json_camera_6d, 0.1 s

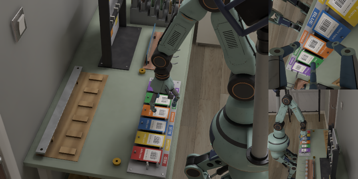R 117 56 1745, 4 73 68, -98 -10 16, 83, tips 0 -50 147, 43 24 147, -43 25 147. Base. Camera 2121, 0 -73 -68
{"arm": {"position": [0.117, 0.056, 1.745], "rotation": [-0.189, 0.675, -0.714, -0.981, -0.103, 0.163], "gripper": 0.083, "thumb": [0.000, -0.050, 0.147], "index": [0.043, 0.024, 0.147], "middle": [-0.043, 0.025, 0.147]}, "base": [0.000, 0.000, 0.000]}

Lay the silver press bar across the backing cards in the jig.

{"arm": {"position": [0.116, 0.056, 1.746], "rotation": [-0.189, 0.674, -0.714, -0.981, -0.103, 0.163], "gripper": 0.083, "thumb": [0.000, -0.050, 0.147], "index": [0.043, 0.025, 0.147], "middle": [-0.043, 0.025, 0.147]}, "base": [0.001, -0.001, 0.000]}
